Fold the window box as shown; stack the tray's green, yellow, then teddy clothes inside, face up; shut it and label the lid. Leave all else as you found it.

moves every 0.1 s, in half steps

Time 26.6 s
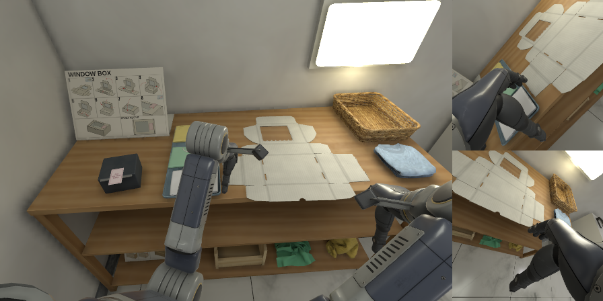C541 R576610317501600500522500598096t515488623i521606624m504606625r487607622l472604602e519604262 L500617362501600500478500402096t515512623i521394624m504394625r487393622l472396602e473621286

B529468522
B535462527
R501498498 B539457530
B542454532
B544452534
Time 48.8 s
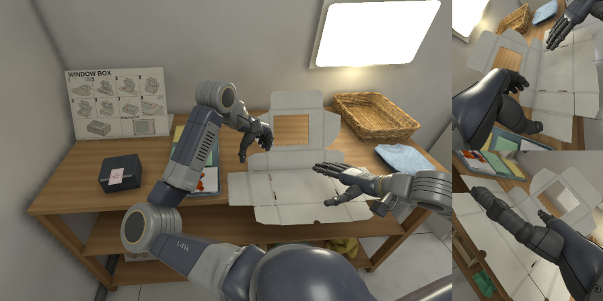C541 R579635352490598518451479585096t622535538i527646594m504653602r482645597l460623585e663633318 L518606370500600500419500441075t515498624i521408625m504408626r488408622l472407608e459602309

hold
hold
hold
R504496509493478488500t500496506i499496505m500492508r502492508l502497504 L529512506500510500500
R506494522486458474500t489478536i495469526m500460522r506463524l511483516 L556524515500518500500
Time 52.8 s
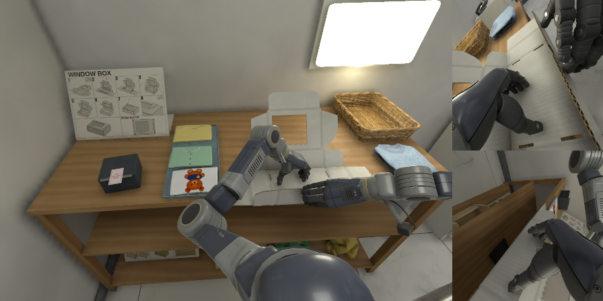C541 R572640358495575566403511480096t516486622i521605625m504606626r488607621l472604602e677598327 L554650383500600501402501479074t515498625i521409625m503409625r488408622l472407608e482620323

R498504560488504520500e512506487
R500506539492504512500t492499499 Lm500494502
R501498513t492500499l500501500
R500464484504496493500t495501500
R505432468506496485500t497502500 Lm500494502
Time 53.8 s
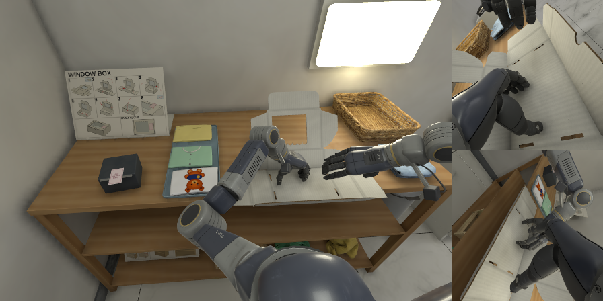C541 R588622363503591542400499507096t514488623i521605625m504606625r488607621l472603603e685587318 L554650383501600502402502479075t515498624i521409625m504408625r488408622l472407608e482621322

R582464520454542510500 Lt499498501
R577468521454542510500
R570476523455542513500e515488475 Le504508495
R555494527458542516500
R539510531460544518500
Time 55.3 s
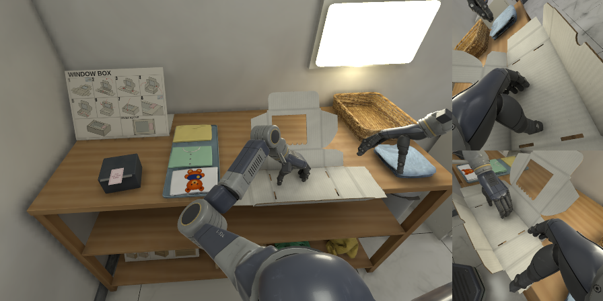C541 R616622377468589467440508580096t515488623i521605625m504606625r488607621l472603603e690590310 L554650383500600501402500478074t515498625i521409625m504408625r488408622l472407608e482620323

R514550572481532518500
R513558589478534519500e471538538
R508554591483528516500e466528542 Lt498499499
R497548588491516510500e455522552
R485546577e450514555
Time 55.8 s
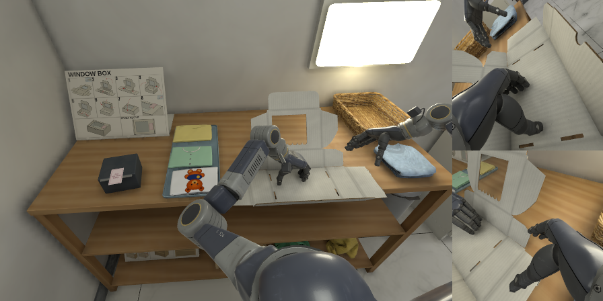C541 R617635400448577464458514590096t515488623i521605625m504606625r488607621l472603603e682599321 L554650383501600501402501478075t515498624i521409625m504408625r488408622l472407608e482620322

R473550545
R468550510502500499500
R481520472508498502500
R494486445515494506500 Lt498499501
R492474431517492507500e543516439 Lm500492502
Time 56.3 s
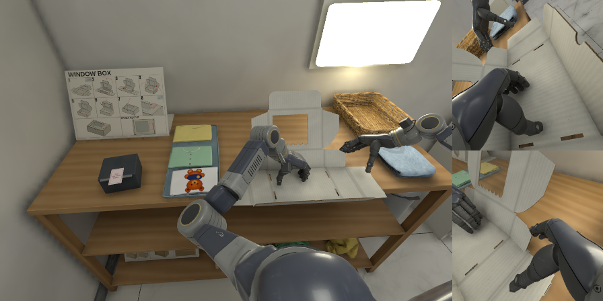C541 R613640396447579468455506589096t515488623i521605624m504606625r488607621l472603603e681605320 L554650383501600501402501478075t515498624i521409625m504408625r488408622l472407608e482621322

R478478430516490509500e536516443
R463488436i501501500
R453496444504500501500 Lm501491502
R441502459501506498500 Lt498499500
R432508475499512496500i501500500
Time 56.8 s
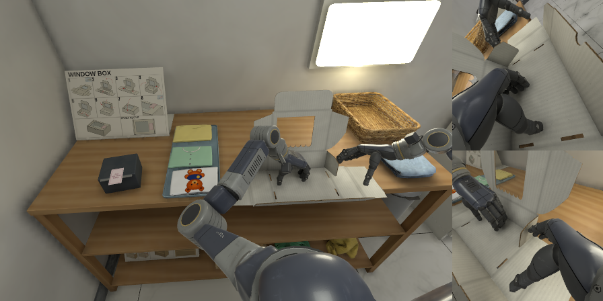C541 R601638382446580473456500590096t515488623i520607624m504606625r488607621l472603603e687607310 L554650383501600502402501478075t515498625i521409625m504409625r488408622l472407608e482621322

R427510495503522488500i502499500e496452530
R428510505506530479500e489424549
R435506509508534471500i501500500e471432562
R442506515508536465500i500500501e446450577 Lt497499500m500491501
R446506523507538458500e419448592
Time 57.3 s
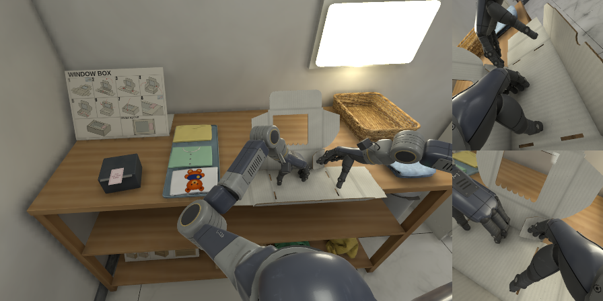C541 R584641384463592492483502599096t515488623i522606624m504606625r488607621l472603603e680592324 L554650383501600502402501478074t515498624i521409625m504408626r488408622l472407608e482620322

R449510528508538455500e392444599
R463506523508528465500i500501500e413466570
R485500510e459486528 Lm500491501
R507474498500502500500i500503499
R516438488497494510500
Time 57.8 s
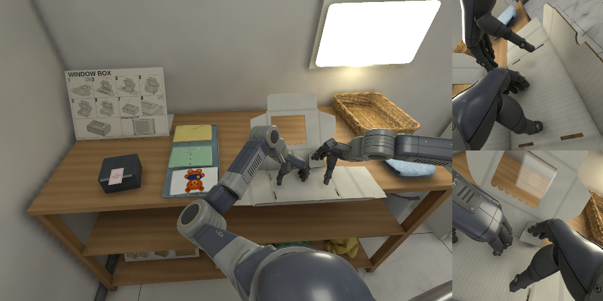C541 R579638387479598500498500600096t515488623i521606624m504606625r488607621l472603603e665584337 L554650383501600501402501478074t515497624i521409625m504408625r488408622l472407608e482620322

R528424483496482524500 Lt497500500
R539428479494470536500
R550446468496466538500e588540412 Lt497501500
R556466453497468534500i500499500e578552405
R557484437498468529500e564562401
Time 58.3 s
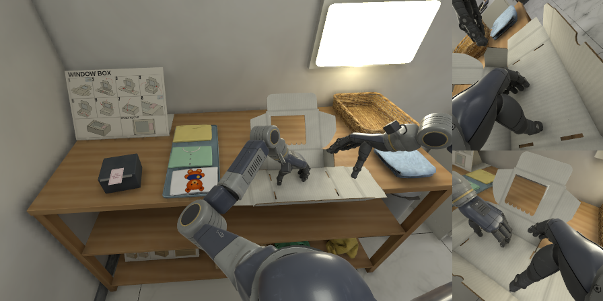C541 R590623376453587487472499596096t515488623i521605624m504606625r488607621l472603603e685590318 L554650383501600501402501478074t515498624i521409625m504408625r488408622l472407608e482620322

R557496426500468523500
R558500423501470521500
R558502423501470521500
R551514419504472518500 Lt497501500
R543528416509476513500e496572393
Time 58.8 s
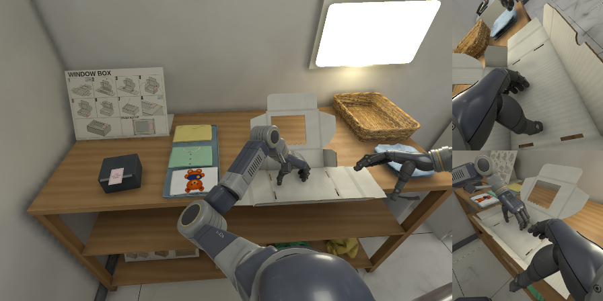C541 R605624355442578477449488585096t515488623i521605624m504606625r488607621l472603603e694611290 L554650383501600501402501478075t515498624i521409625m504408625r488408622l472407608e482621322

R540538415513480512500e483568386
R537542417514482510500
R528534435511486507500 Lm500491500
R515522461507492504500
R509516475503494503500
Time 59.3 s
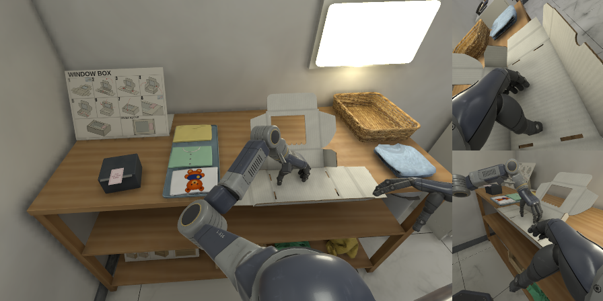C541 R613631338439576479441474577096t515488623i521605624m504606625r488607621l472603603e687626264 L554650383500600501402501478075t514498624i521409625m504407625r488408622l472407608e482621323

R508514479501494502500 Lm501492501
R508512479501494502500
R508512479503496503500 Li500499500
R508508479506494502500e445560487 Lm501494501
R507512481504494501500e394610510 Lt498500500
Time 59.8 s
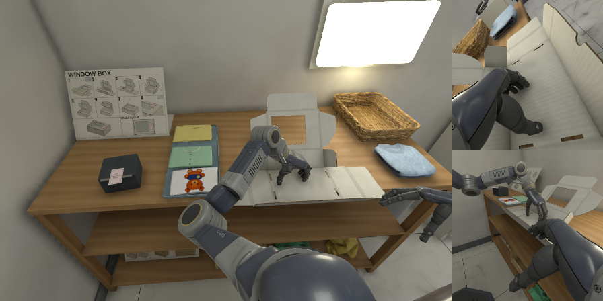C541 R615634332438575479438469572096t515488623i521605624m504606625r488607621l472603603e679634257 L555650383500600501402501478078t515499624i521408625m504404625r488408622l472407608e482620323

R506536491e363618525 Lm501497501
R502560499e348600533 Lt500497500i500502500m500499501
R500566508e361572539 Lt500492501i500504501m500502501
R497558526e423536533 Lt501489501i500505501m500504501
R499542543e500504523 Lt500490501
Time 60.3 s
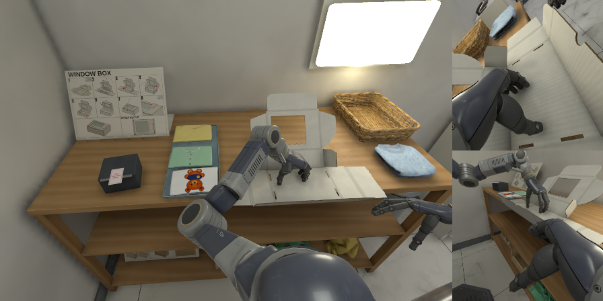C541 R616648335437575478438469572096t515488623i521605624m504606625r488607621l472603603e645657265 L555650383500600501402501479077t515499624i521408626m504404625r488408622l472407608e482620323

R508508554e562482525
R512478561499500498500e589468539 Lt500487500i500506500m500505500
R501466565493500494500 Lt501485500i500507500
R486466567488498491500
R467468561483500487500 Lt501487501i500506501
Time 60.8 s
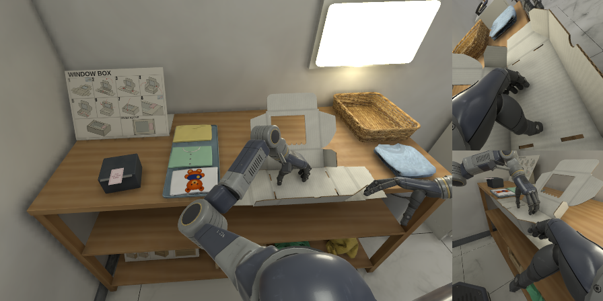C541 R615642351442577472435478573096t515488623i521605624m505605626r488607621l472603603e666648279 L555650383500600501402501479077t515499624i521409625m504405625r488408622l472407608e482620323

R450470553480504482500m499502499 Lt500490501i500504501
R438476539479504480500 Lt500492501m500503501
R429486524479502480500e522454579 Lt500494501i500503500
R429504503485502488500i500501500e504478547 Li500502500
R434516484m500499500 Lt500493500i500503500
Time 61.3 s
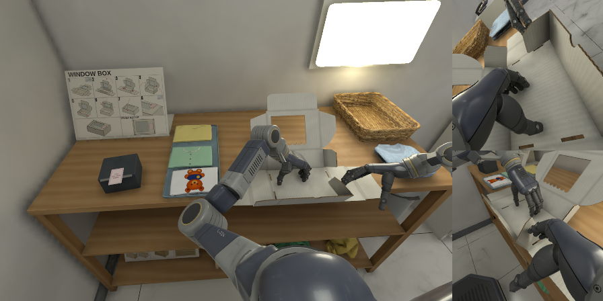C541 R599639357453579460435500576096t515488623i521605624m504607625r488607621l472603603e674637299 L555650383500600501402501479076t515499624i521409625m504407625r488408622l472407608e482620323

R442524463502500499500i500502500
R452524456505500497500
R474514472503500497500 Lt500494501
R491494494 Lt500495501i500502500
R501456511 Lt500496501i500501500
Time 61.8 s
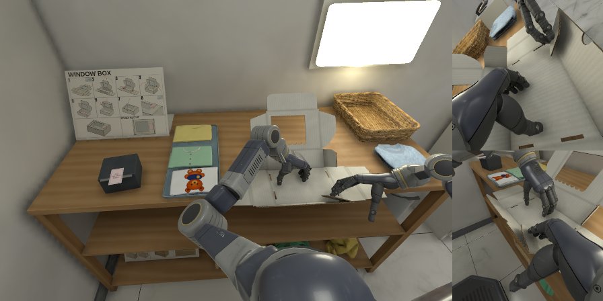C541 R591641351455580461435500576096t515488623i521605624m504606625r488607621l472603603e670641296 L555650383501600501402501479076t515499624i521409625m504407625r488408622l472407608e482620323

R507422519499500502500e526452551
R519412522497502503500i500502499 Lt500497500
R537426523499506504500
R565458522501514502500i500502499
R590488518504522501500i500502499 Lt500498501m500500501
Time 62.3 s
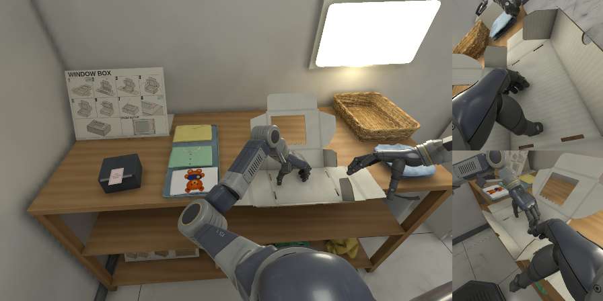C541 R602624356450580465441498581096t515488623i521603625m504606625r488607621l472603603e676631304 L555650383501600501402501479077t515499624i521409625m504407625r488408622l472407608e482620323

R602502515506526500500e521512437 Li500500501
R602506513506528500500e516514434
R598516500503532503500e500526423
R593528486500538506500e482542412 Lt500495500i500501499m500501500
R592536475498544508500e466550406 Lt500490500i500504499m500503500
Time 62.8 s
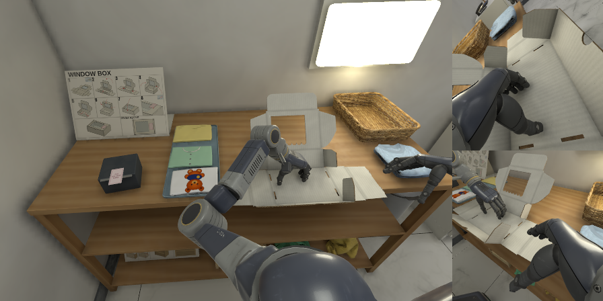C541 R629628357440578486470494595096t515488623i521601626m504606625r488607621l472603603e678638283 L555650383501600501402501479076t515499624i521409625m504407625r488408622l472407608e482620323

R580534472496542507500 Lt500486500i500506500
R546520482497524503500 Lt500489501i500504501
Lt500491501i500503501m501502501
Lt501494501i500502501
R497502503500500500500 Lt500495501
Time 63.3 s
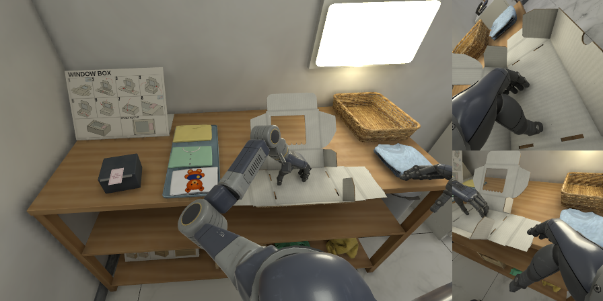C541 R638632354436577494485495599096t515488623i521601626m504606625r488607621l472603603e672644272 L555650383501600501402501479076t515499624i521409626m504407625r488408622l472407608e482620323

Lt500496501i500501500m500502501
hold
Lt500494500i500502500
Lt500492500i500503500
R496500501
R495500503 Lt500494501i500502501
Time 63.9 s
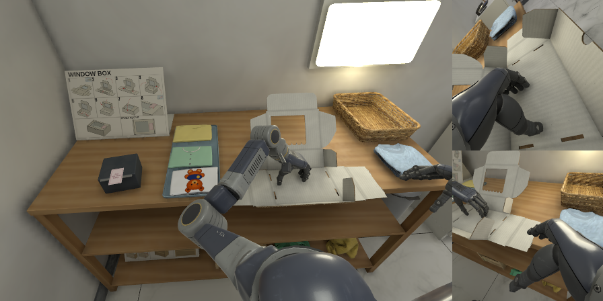C541 R638632354436576495485494599096t515488623i521601626m504606625r488607621l472603603e671644272 L555650383501600501402501479076t515499624i521409625m504407625r488408622l472407608e482620323

Lt500495501
Lt500496501i500501500
Lm500501500
Rt500501500i500502499m500498500r500498500l500499501 Lt500494501i500502500
R502524501505508504500t500509502i500494500m500490501r500490500l500492504
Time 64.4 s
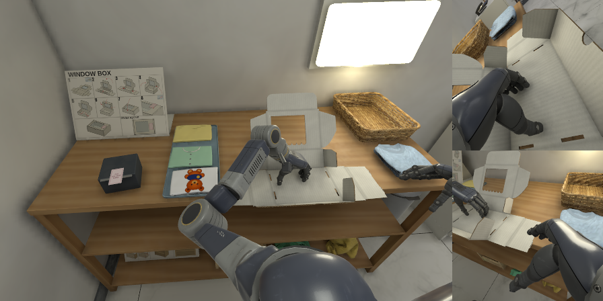C541 R637632355436576495485494599096t515488623i521601626m504606625r488606621l472603603e671644273 L555650383500600501402501479076t515499624i521409625m504407625r488408622l472407608e483620323

R504562501514520510500t500513501i500492499m500487500r500487500l500491505 Lt500495500i500501500
R502580501517526513500t500514501i501492499m500488500r500488500l500492504
R502576501518526511500t500511500i501491499m500488500r500487500l500491503 Lt500494500i500502500
R501572502514522508500t500505500i500495500m500495500r500494500l500495502 Lt500496501i500501501
R500578508507514504500t500504500i500494500m500495500r500495500l500496501
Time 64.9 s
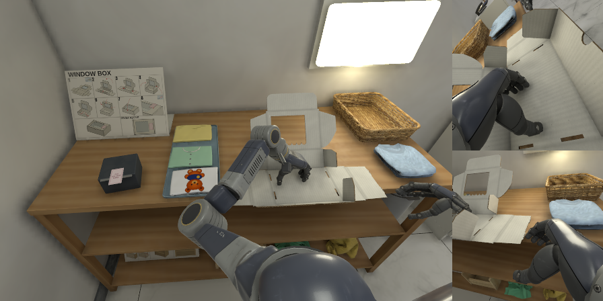C541 R639650356430568519507480598067t515506625i521587625m504588625r488587621l472589609e635660267 L555650383501600501402501479077t515499624i521409625m503407624r488408622l472407608e483620323

R493580511t500502500i500498500m500499500r500498500l500497500 Lt500497501i500501500
R479552507499500502500t500512500i500493500m500497500l500498500
R466516503501498502500t500501500i500498500m500499500 Lt500494501i500502500m501502501
R458498503501498502500t501511499i500493500m500495500e465498501
R460492502499498504500t500497500i500502500m500499500e477498492 Lt500495501
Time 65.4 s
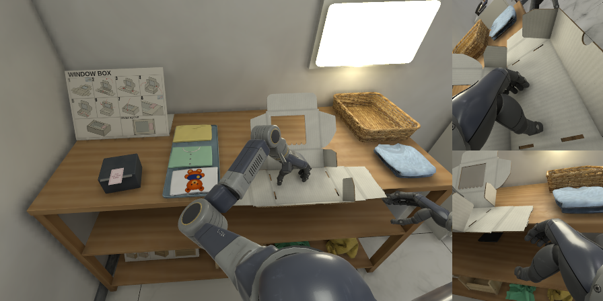C541 R632661357428566522510478597055t515513625i521581625m504585625r488585621l472587609e617660271 L555650383500600501402500479076t515499625i521409625m504407625r488408622l472407608e483620323

R471472500e498500491 Lt500495500
R487450501e526502497 Lt500492500i500503500
R493440504498490499500t500497500i500503500e565504503 Lt500490500i500504500m500503500
R493438511498478499500e602502515 Lt500492501
R496442515496466499500e638488527 Lt500494501i500502501m500502501
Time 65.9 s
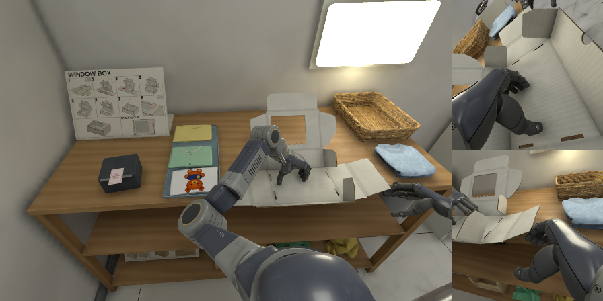C541 R628649358426566515502480598060t515510625i521584625m504584625r488585621l472587609e629660271 L555650383500600501402501479076t515499624i521409625m504406624r488408622l472407608e483620323

R490442522498454501500e657470541 Lt500495501
R488448528504448499500 Lt500496501i500501501
R487456534513446497500i501501500 Lt500496500
R486460538519444497500 Lt500493500i500502500
R481460538522446496500 Lt501488500i500504500m500503500
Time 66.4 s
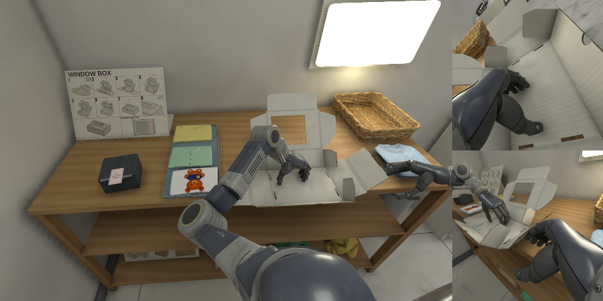C541 R625635364429568483455474586060t515509625i521584625m504584625r488585621l472587609e663649288 L555650383501600501402501479076t515499624i521410626m504407625r488408622l472407608e482621323

R469458531518460488500 Lt500489501
R456458523515474481500 Lt500492501i500502500m500502500
R451458520514482479500 Lt500494501i500501500
R450460517515484477500e519454553 Lt500495501m500501501
R444468516517484476500e513456551 Lt500496500
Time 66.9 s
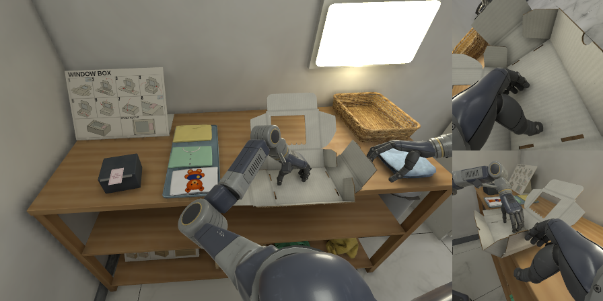C541 R615624371447582477430473566060t515509625i521584625m504584625r488585621l472587609e671635306 L555650383501600501402501479076t515499624i521410625m504407625r488408622l472407608e482620323

R440476515521482477500e501462548 Li500500501
R437480512525482478500e493466548 Lt500497500
R437482510523484475500e491464547
R438486508521486475500i500502500e489462547 Lt500498501
R444484508518488478500e490460545 Li500499499
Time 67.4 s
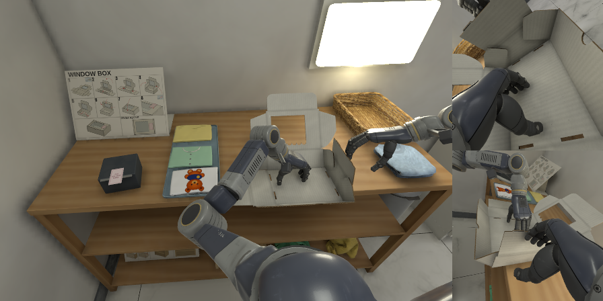C541 R600619374471595488415480548060t515509625i521584625m504584625r488585621l472587609e670624319 L555650383501600501402501479076t515499624i521410626m504407625r488408622l472407608e482621322

R470468504512494487500i499502500
R495452503 Lt500496500i500500499
R504466501
R502490501i500499500
Lt500497501
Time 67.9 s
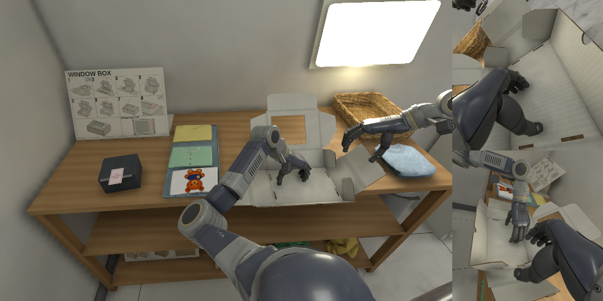C541 R597612375477597493412482545061t515509625i520586625m504584625r488585621l472587609e669618325 L555650383501600501402501479076t515499624i521409625m504407625r488408622l472407608e482621323

R500500500
Li500500501
hold
Lt500498500
R496500507501498496500t500493500i500507500m500508500r500507500l500506499 L494512498t500499500i500498500m500499500r500499500l500499499
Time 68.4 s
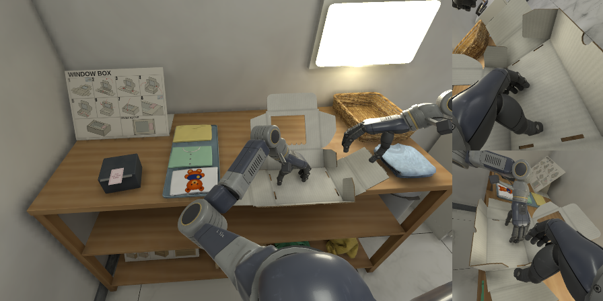C541 R597612375477597493412482545060t515509625i521585625m504584625r488585621l472587609e669618325 L555650383501600501402501479076t515499624i521409626m504407625r488408622l472407608e482620323

R489500516503496490500 L496482501498498501500t500505500i500493500m500495501r500494500l500495498e496484507
R484500521504494485500 L498442501t500512499i500491500m500491500r500489500l500493497e495464517
R485498519507494483500l500502499 L499402498t500513499i500490499m500489500r500487500l500493497e496448524
R485496517508496486500 L495392495500498500500i500494499r500492500l499493496e498444524
R485496519506496485500l500501500 L485398494500492500500i500495499l499495497e491448516
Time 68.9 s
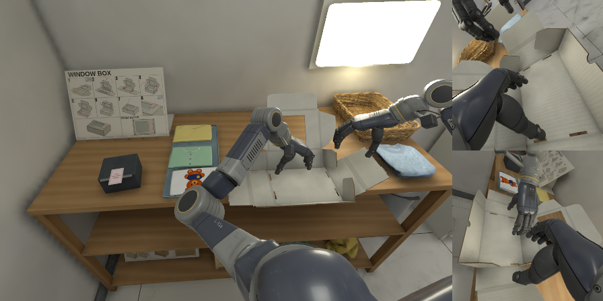C541 R594612380489599496409491540074t515502625i521591625m504592625r488592621l472593607e667611331 L554633383500600500403500477096t515512623i521397625m504395625r487394622l473400605e481611327

R486498521506494485500l500499500 L462410496500482500500
R484500522506494485500l500499500 L433426496500468500500
R469512514505488489500 L425452492496464499500
R443532503504478495500l500501500 L437482487489468495500
R424548496501470498500 L450500486484474491500
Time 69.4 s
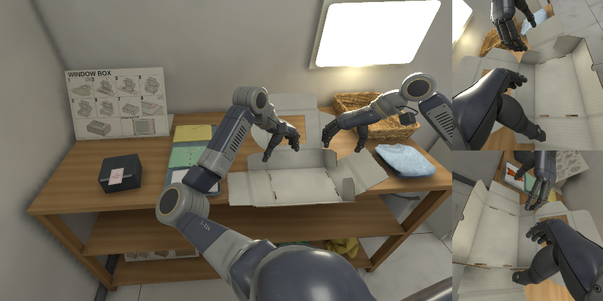C541 R586615385500600500404500530075t515502625i521592625m504592625r488592621l472593607e659606337 L539617382502600497412500453096t515512623i521394624m504394625r487393622l472399604e472605322

R421552495500468500500e449514521 L456508486482476489500e476512473
R439562496502476501500e462522508 L456508486482476489500e474510472
R472578497e486540492 L455506484482476491500
R495590496499498502500e499550479 L457506482482476491500
R503594497e503552474 L457506482482474491500
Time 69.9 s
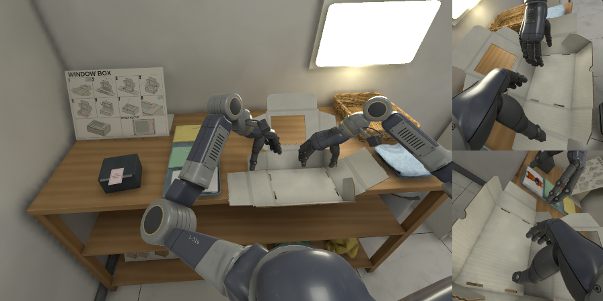C541 R573634385500600500401500513075t515502625i521592625m504592625r488592621l473594608e652614338 L527619377514597482425499434096t515512623i521394624m504394625r487393622l472399604e465609314

R502584499 L457506484482474489500
R501566498 L454506485482476489500
R501550498 L454508485482476491500
R502540499 L455508484482476491500
R502530499 L466504487486482492500
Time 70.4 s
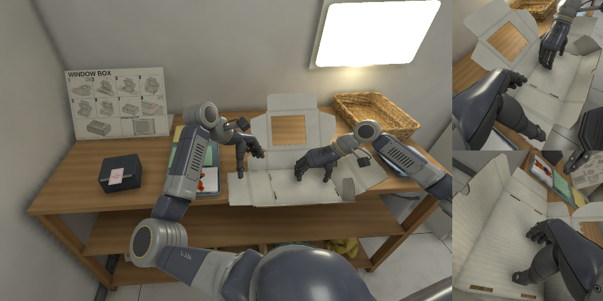C541 R573650385499600500401499513075t515501625i521592625m504591625r488592621l473594608e652623333 L515621373530591471442493419096t515512623i521394624m504394625r487393622l472399604e461613306

R504526499501500498500 L485502494493490496500
R504526499
Rm500501501
Ri501501500
hold
Rt500502500m500502501
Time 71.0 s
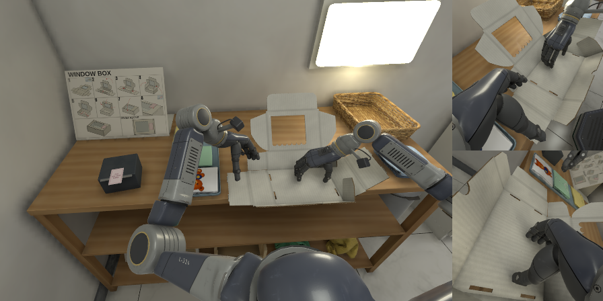C541 R573650385500600501401500513075t515501624i521591625m504591625r488592621l473594608e652623333 L513621372533589469445491417096t515512623i521394624m504394625r487393622l472399604e461614304

Rm500502502 L503500503
hold
hold
hold
Rt500503500m499503502 L491528535491482489500
Ri499500500 L481556571483466479500
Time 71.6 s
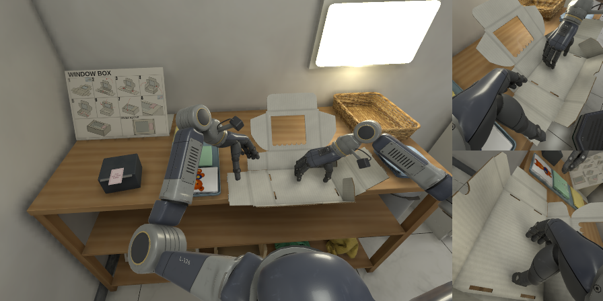C541 R573650385499600501401499513076t515501624i522592625m504591625r488592621l473594608e652623333 L512623375537588469450491414096t515512623i521394624m504394625r487393622l472399604e462615305

L478566587481464478500e523514523
Rt500503501 L482560588484470483500e524502533
Rm499503502 L495550586490482491500e531490548
Rt500504501 L508546579e537484554
Rm499504502 L521550551
